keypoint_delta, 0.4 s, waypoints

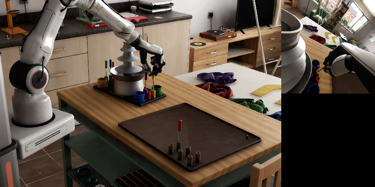R 65 674 1984, 10 99 4, 92 -11 36, 2, tips 21 55 176, 34 77 178, 9 79 178, -14 60 83, -31 58 75. Base. Camera 1703, 0 37 93, 100 0 0

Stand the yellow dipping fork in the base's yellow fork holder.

R499510500506500502498501499t500502500i499499499m500498499r500498504l501499503 B500500500
